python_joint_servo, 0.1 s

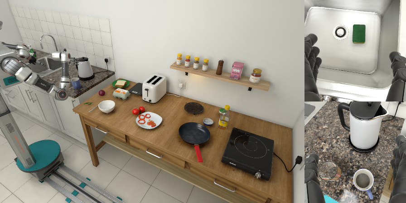R joints 32 23 -10 125 -132 91 -90, 556 -120 1187, 63 52 -58, 63 -78 0, 126, tips 0 -76 145, 23 74 147, 0 74 147, -23 74 147. L joints 71 92 -92 118 -140 50 -28, 486 536 1004, 61 24 -76, 27 -96 -9, 125, tips 0 72 145, 23 -71 147, 0 -71 147, -23 -71 147. Torso joints 818. Base. Camera -256 -1900 1948, 62 54 -57, 66 -75 -1
right.servo_j([0.555, 0.398, -0.174, 2.189, -2.305, 1.593, -1.565])
right.gripper.move(0.126)
right.move_thumb(0.000, -0.076, 0.145)
right.move_index(0.023, 0.074, 0.147)
right.move_middle(0.000, 0.074, 0.147)
right.move_ring(-0.023, 0.074, 0.147)
left.servo_j([1.239, 1.604, -1.599, 2.059, -2.443, 0.870, -0.482])
left.gripper.move(0.125)
left.move_thumb(0.000, 0.072, 0.145)
left.move_index(0.023, -0.071, 0.147)
left.move_middle(0.000, -0.071, 0.147)
left.move_ring(-0.023, -0.071, 0.147)
torso.move(0.818)
base.move(0.000, 0.000, 0.000)

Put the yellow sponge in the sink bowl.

right.servo_j([0.556, 0.397, -0.175, 2.188, -2.307, 1.593, -1.565])
right.move_ring(-0.023, 0.074, 0.146)
left.servo_j([1.240, 1.728, -1.583, 2.180, -2.451, 0.817, -0.450])
left.move_thumb(0.000, 0.072, 0.146)
left.move_middle(0.000, -0.070, 0.147)
